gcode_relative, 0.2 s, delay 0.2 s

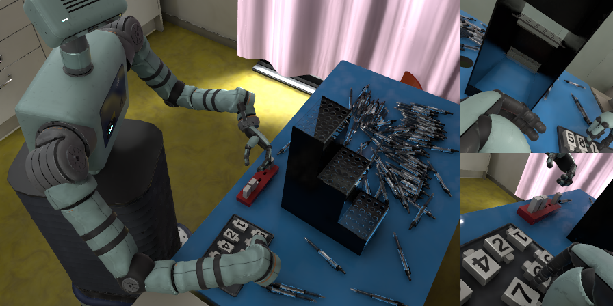R 475 -220 23, -28 7 -96, 30 95 -2, 15, tips 13 20 104, 13 59 105, 6 36 62. L 465 15 112, -22 -92 -31, -95 13 29, 25, tips 13 -20 104, 17 -58 105, 4 -58 105. Base. Camera 506 -769 1081, -9 64 -76, 99 13 -1

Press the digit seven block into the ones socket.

T1 G91 G1 X0.0 Y0.0 Z0.0 A0.0 B0.0 C0.0 S15.3
T2 G91 G1 X-0.1 Y0.2 Z-0.5 A-0.5 B0.1 C0.1 S25.2
